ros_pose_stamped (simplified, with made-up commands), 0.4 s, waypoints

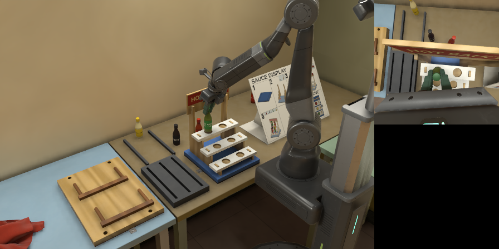R 428 164 1068, 34 5 -94, 17 -98 0, 17. Base. Camera -660 986 1844, 71 -47 -53, -56 -83 -3
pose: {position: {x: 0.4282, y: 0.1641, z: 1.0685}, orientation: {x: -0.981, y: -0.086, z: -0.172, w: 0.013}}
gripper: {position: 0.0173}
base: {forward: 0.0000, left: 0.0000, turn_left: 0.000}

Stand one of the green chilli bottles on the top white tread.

pose: {position: {x: 0.4294, y: 0.1621, z: 1.0669}, orientation: {x: -0.982, y: -0.081, z: -0.172, w: 0.011}}
gripper: {position: 0.0002}
base: {forward: 0.0002, left: -0.0007, turn_left: 0.000}
